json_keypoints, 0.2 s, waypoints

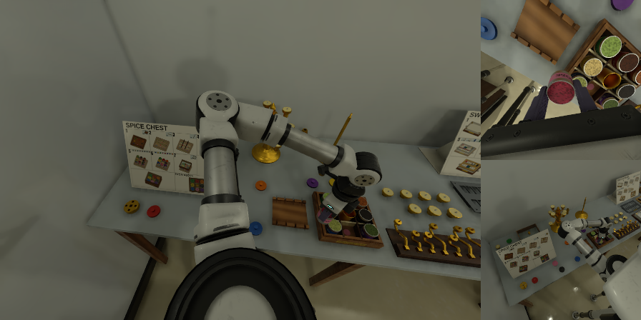R 510 -286 148, -1 1 -100, 64 -77 -1, 45. Base. Head 0 48. Camera 249 0 697, 67 0 -74, 0 -100 0
{"arm": {"points": [511.0, -287.0, 267.8, 489.1, -261.2, 148.2, 530.5, -311.0, 147.4]}, "base": [0.0, 0.0, 0.000], "head": [-0.001, 0.839]}

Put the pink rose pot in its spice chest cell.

{"arm": {"points": [502.8, -344.7, 267.2, 485.7, -322.9, 147.3, 519.5, -366.0, 147.2]}, "base": [0.0, 0.1, 0.000], "head": [0.002, 0.841]}
